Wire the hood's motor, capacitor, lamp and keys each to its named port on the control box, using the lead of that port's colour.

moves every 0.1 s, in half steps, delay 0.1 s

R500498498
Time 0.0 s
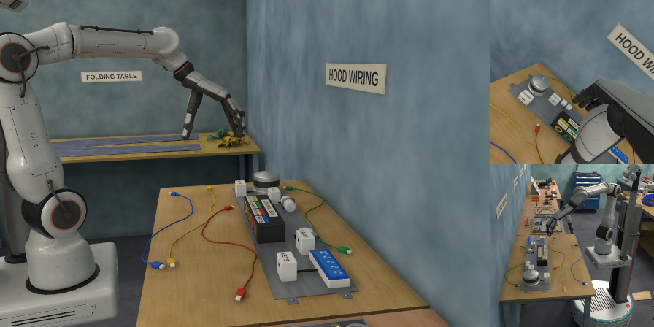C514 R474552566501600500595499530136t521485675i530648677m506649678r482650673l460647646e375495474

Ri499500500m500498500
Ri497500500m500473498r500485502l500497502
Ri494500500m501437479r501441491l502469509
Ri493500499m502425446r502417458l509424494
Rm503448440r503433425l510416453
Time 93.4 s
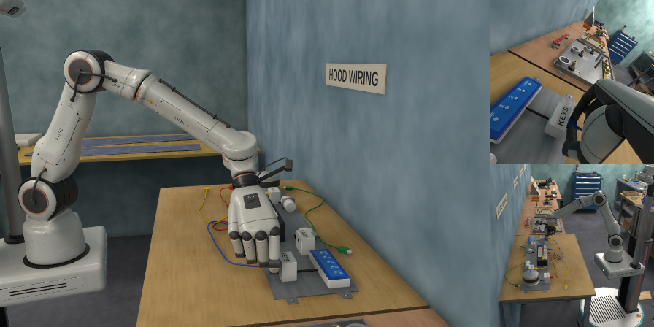C514 R514613464515599500509499400002t522549653i526581656m509564589r486561579l469559572e407504510

hold
hold
R506498501500496500500
R500498500500492500500
R496498499498490500500
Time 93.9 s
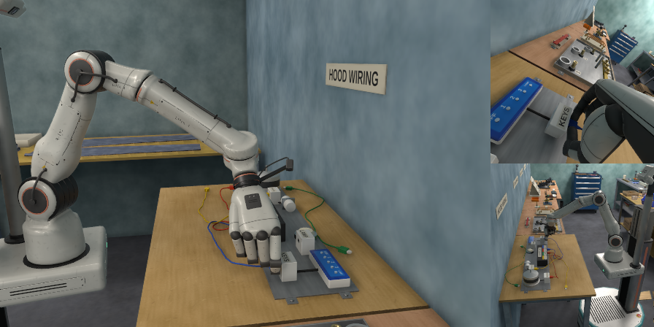C514 R514613464515599500510499401002t523549653i526581656m509564589r486561579l469559572e406503510

R496498499498492500500
Rt502517492
R498498500t501515493i503485492
Rt501511496i502489495m500501499r499501499
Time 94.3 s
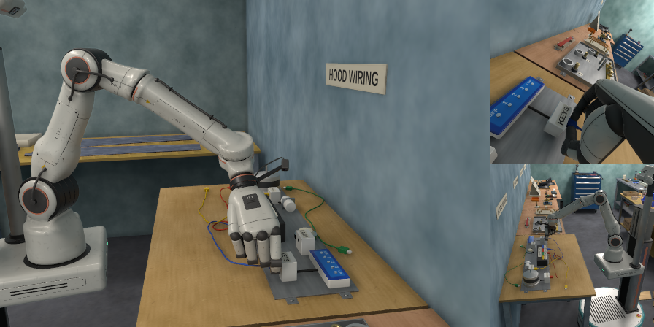C514 R514613464516599500515498401002t524549654i526581656m509564589r486561579l469559572e405503510

Rt501510496
Rt501512495i502488494
Rt501508497i502491496r500500499
R496498499t500507497i501493496
hold
Rt500508497i501492496m500499501
Rt500510496i502490495r500500501
Rt501512495i503488494
Rt501514494i503486493
Rt500507497i501493496
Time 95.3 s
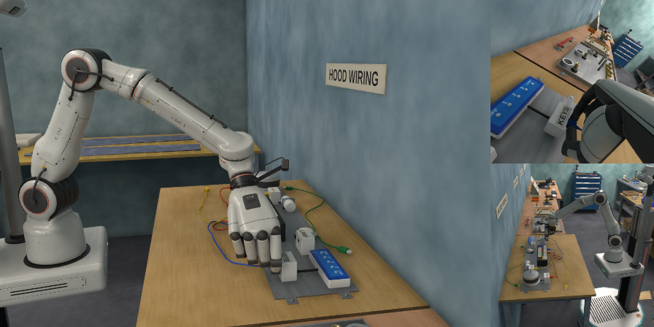C514 R514613464515599500515498401003t524549654i527582656m509564589r486561580l468559572e404503510

Rt499500500i499500500r500500499
Rt500499500i499501500
Rt500498500i499502500
Rt500498500i500502500
Rt500497500i500503500
hold
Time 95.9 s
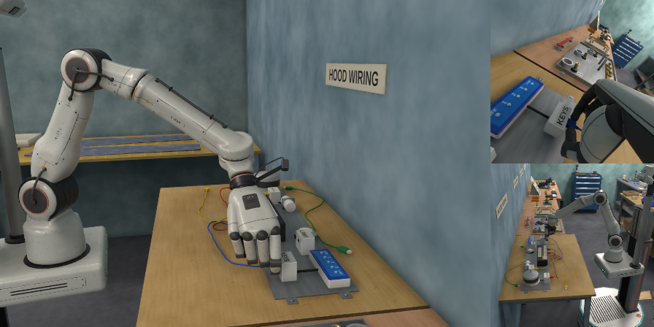C514 R513613464515599500515498401007t524546654i525585657m509564589r486561579l468559572e404503510

Rt500499500i499503500m500499504r500499502l500499502
Rt500501500m500498509r500495505l502496504
Rm500497510r500499507l501499506
Rm499500509r500499505l501499504
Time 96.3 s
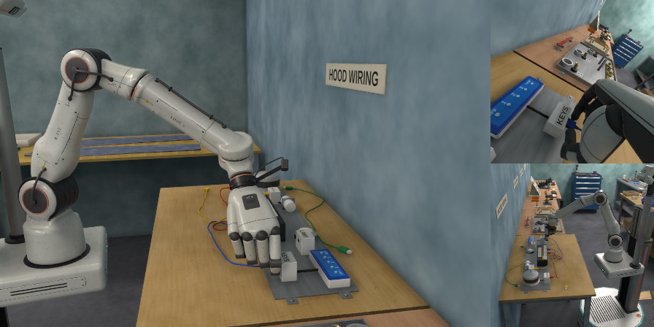C514 R513613464515599500515498401009t524545654i525588657m509562596r486558583l469556575e404502510

Rm499501507r500502506l501499508
Rm500500503
Rm500500503r500500503
Rr500499502l500500502
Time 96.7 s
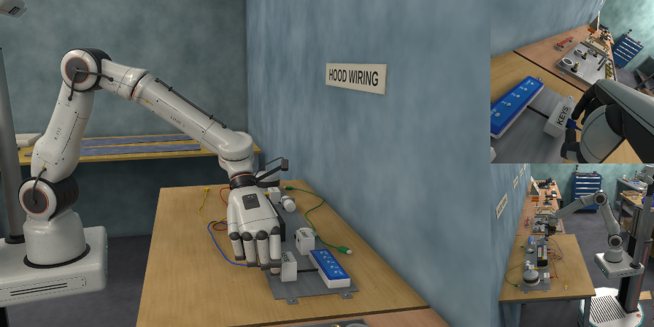C514 R513613464515599500515498401008t524545654i525589657m509561604r486560590l470555584e404502510

R496494499t500501500i500499499r500498503
R492484499t501504499i501495498m500501499r500498501l500500499
R490474500t501500500i500499500m500501501r500499502l501500500
R489468502t500504499i500496499m500500499r500500499l501500499
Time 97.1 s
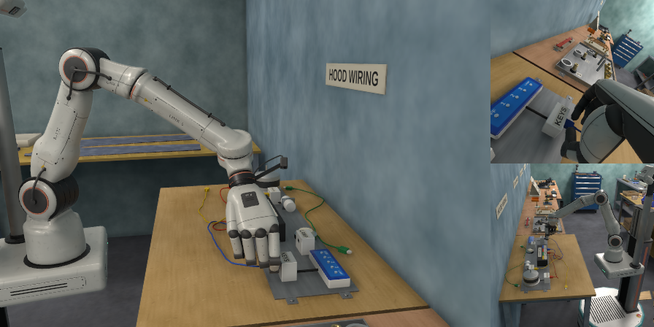C514 R512610464515599500515498401005t525547654i525586656m509562604r486557593l470555584e402502511

R498464514500496500500t500507497i501493497m500500495r500500496l501501496
R509460532500492500500t499500501i500499501m500500501r500500501l500500501
R519460554500488500500t500499501i500500501m500500503r500500502l500500501
R528466576500484500500t500496502i500503502r500500503l500500503
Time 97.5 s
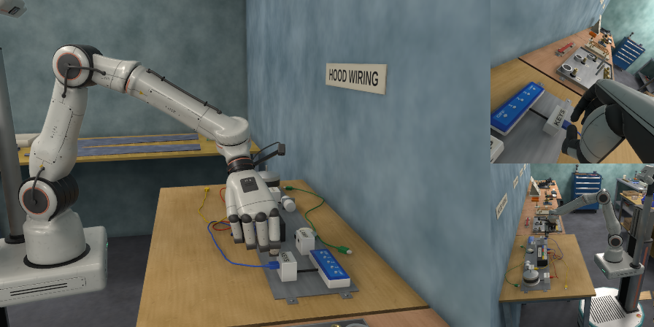C514 R514602470516599501520498402002t524549654i525584656m509561604r486557593l470555584e399500513

R532476589500482502500i500501500
R535486593500480502500
R537494595502480502500
R535498595501480504500
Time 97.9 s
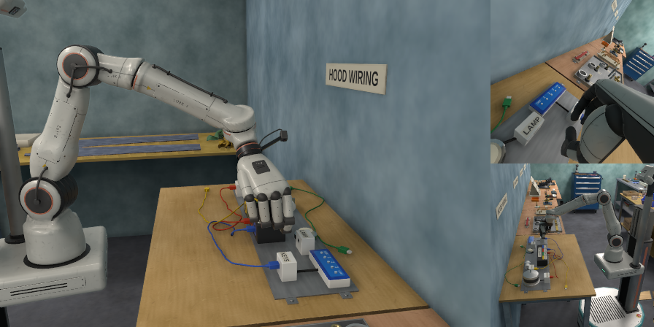C514 R522598491514599502534497406005t525548654i526585656m509562605r486557594l470556585e401501517

R535500593501480504500
R535498593502480502500
R535498593502482502500
R537498595502482502500
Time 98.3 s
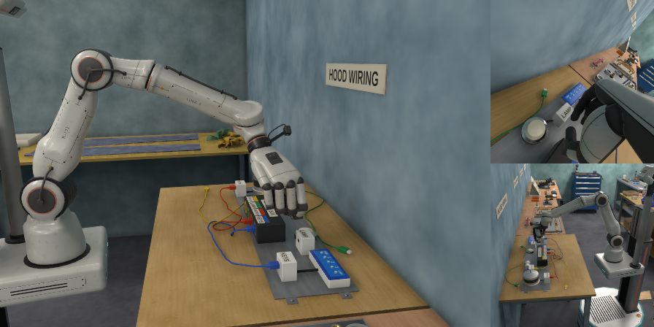C514 R530598512510599503547498412005t525548654i526585656m509562605r486557594l470556585e407504522

R535500593500482502500
R535498593502482500500
R535498593502484500500
R535498593502484500500
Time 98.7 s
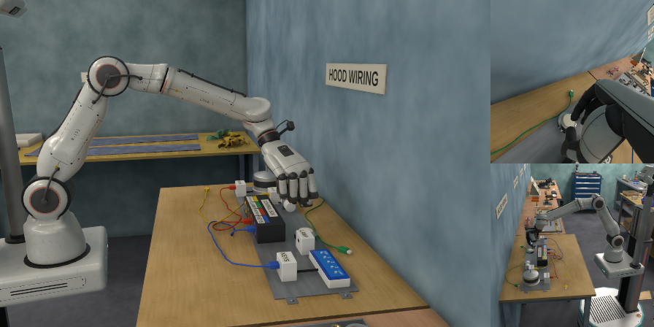C514 R538598533508600504558499419005t525548654i526585656m509562605r486557594l470556585e414508529

R535500593502484498500
R535500591502484498500
R535502591502484498500
R537506593502484498500
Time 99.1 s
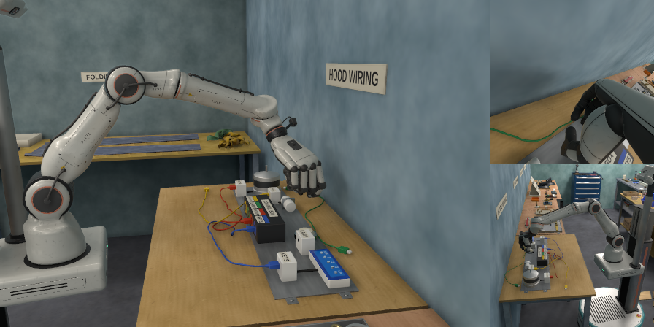C514 R546599554507600505568499426005t525548654i526585656m509562605r486557594l470556585e421515536

R534518587502488498500
R530534576502490498500
R523548557502490500500
R513556529
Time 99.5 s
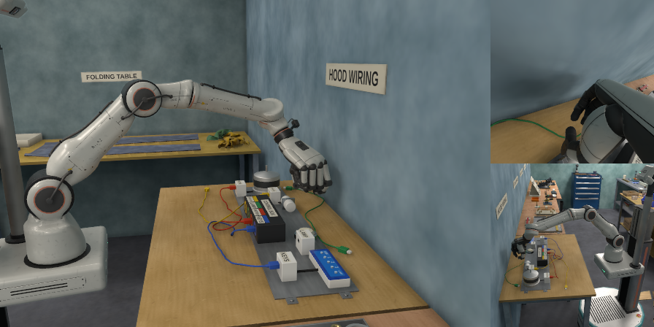C514 R553606571505600505574500432005t525548654i526585656m509562605r486557594l470556585e429525544

R507552509
R504540499
R501522496
R499510496
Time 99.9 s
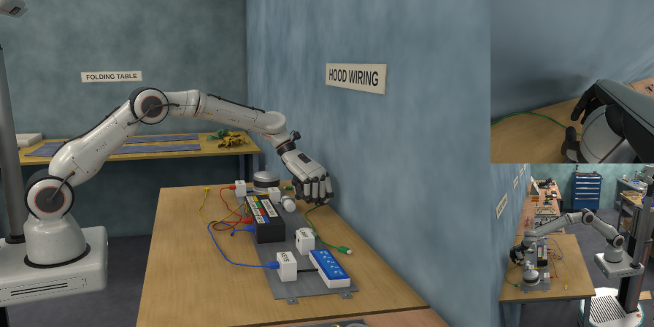C514 R554615573505600506574500433005t525548654i526585656m509562605r486557594l470556585e431528545

hold
hold
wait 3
R500496498
hold
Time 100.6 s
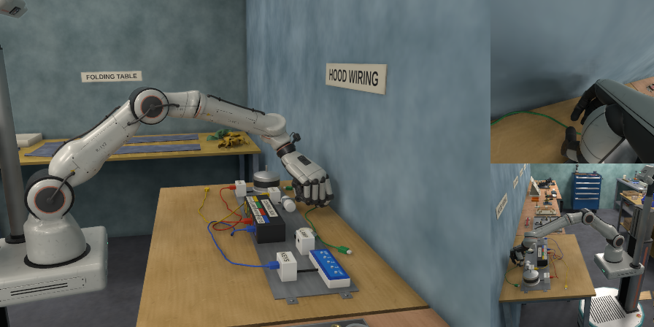C514 R554615573506600506574500433005t525548654i526585656m509562605r486557594l470556585e431528545

hold
hold
R500510498
R500520498
R500522500
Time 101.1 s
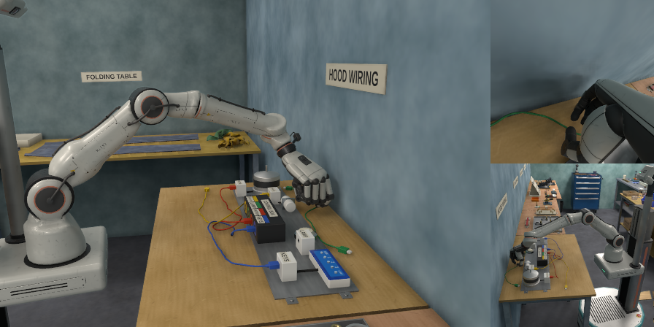C514 R555617573506600506574500433005t525548654i526585656m509562605r486557594l470556585e432529546

R498514500
hold
hold
Rt500503501i500498501
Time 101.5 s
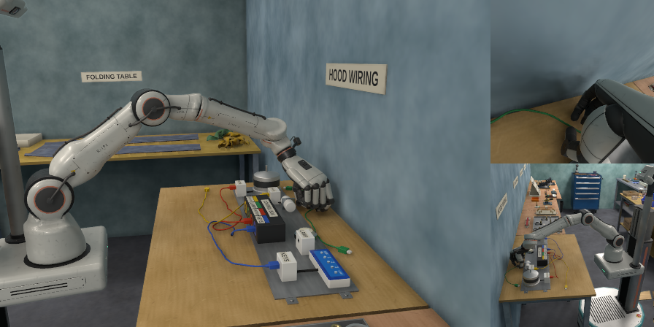C514 R555619573506600506574500433004t525548654i526585656m509562605r486557594l470556585e432530546

Rt500505501i500496501
hold
Rt499503500i500496500
Rt499503500i500496500
Rt500503500i501496500
